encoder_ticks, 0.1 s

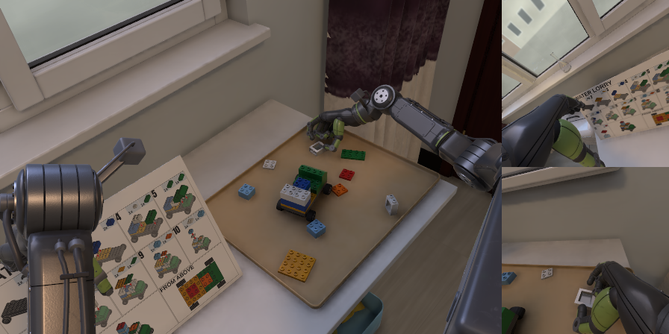R joints 18 42 13 64 78 -60 -1, 536 -476 24, 23 64 -73, 94 -35 -1, 24, tips 17 20 106, 17 74 108, 6 44 75, -10 40 66, -22 39 60. L joints 95 48 -59 97 70 -98 42, 532 248 366, 0 0 -100, -100 0 0, 96, tips 15 12 123, 21 -106 124, 4 -106 125, -13 -107 122, -28 -104 102. Torso joints 372. Base. Camera 116 385 835, 45 -59 -67, -84 -53 -9
2249,2523,2193,2772,2931,1361,2035,24,17,20,106,17,74,108,6,44,75,-10,40,66,-22,39,60,3127,2597,1372,3154,2843,937,2526,96,15,12,123,21,-106,124,4,-106,125,-13,-107,122,-28,-104,102,372,0,0,2048

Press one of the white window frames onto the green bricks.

2253,2509,2190,2743,2934,1373,2003,24,17,20,106,16,73,108,6,44,75,-10,40,66,-21,39,60,3127,2596,1372,3154,2843,937,2526,96,15,12,123,21,-106,124,4,-106,125,-13,-107,122,-28,-104,102,372,0,0,2048
